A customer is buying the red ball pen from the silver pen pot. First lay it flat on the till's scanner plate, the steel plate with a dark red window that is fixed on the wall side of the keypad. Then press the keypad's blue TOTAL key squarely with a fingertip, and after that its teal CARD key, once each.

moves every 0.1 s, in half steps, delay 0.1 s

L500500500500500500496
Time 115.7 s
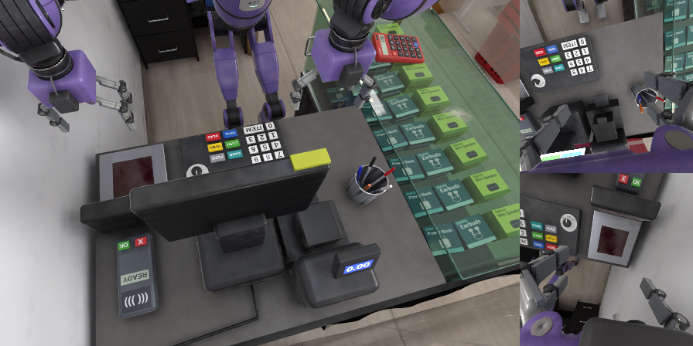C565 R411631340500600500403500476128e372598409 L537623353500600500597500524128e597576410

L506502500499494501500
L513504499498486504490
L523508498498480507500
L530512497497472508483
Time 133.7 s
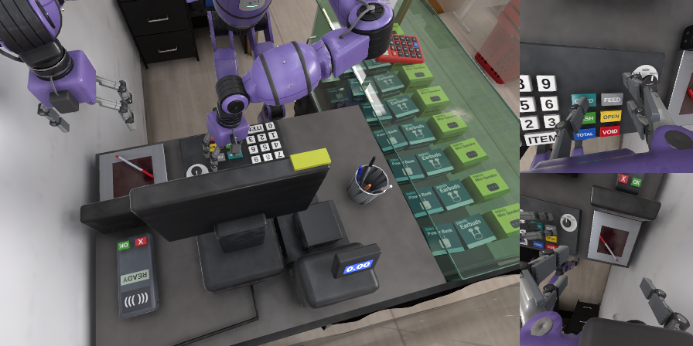C565 R411631340500600500403500476128e372598410 L474683352483598491414481452070e561602387

L517414498
L526414498
L531422499
L526440498
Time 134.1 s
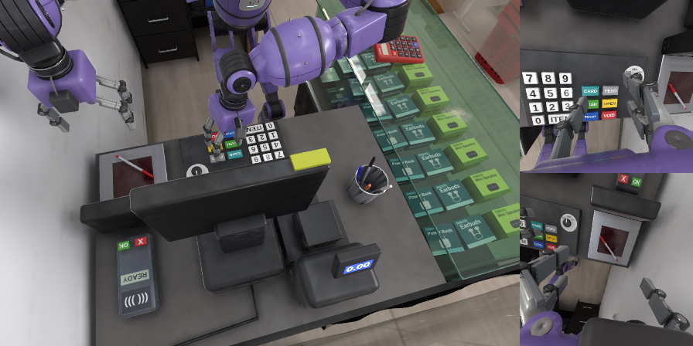C565 R411631340500600500403500476128e372598410 L480664351483598491414481452070e567593390

L518460499e512470511
L510480499e505482506
hold
hold
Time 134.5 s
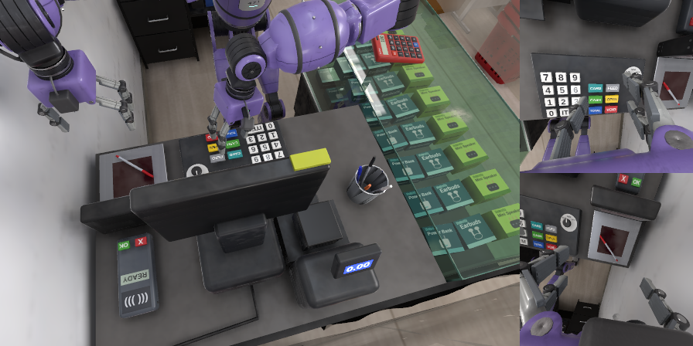C565 R411631340500600500403500476128e372598409 L482658351483598491414481452070e569589391

hold
hold
hold
hold
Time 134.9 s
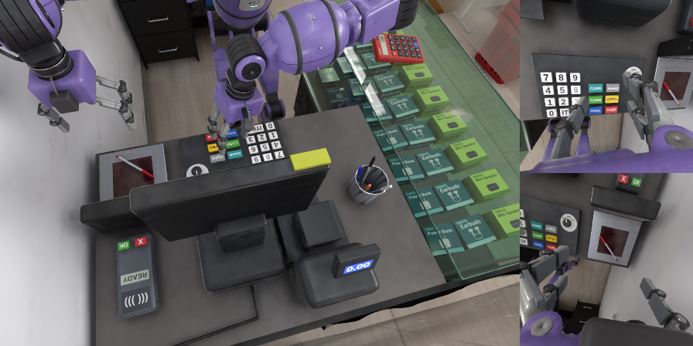C565 R411631340500600500403500476128e372598409 L482658351483598491414481452070e569589391

hold
hold
hold
hold
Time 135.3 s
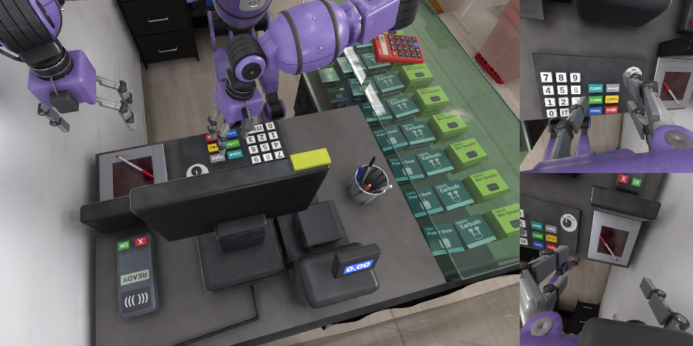C565 R411631340500600500403500476128e372598409 L482658351483598491414481452070e569589391

done
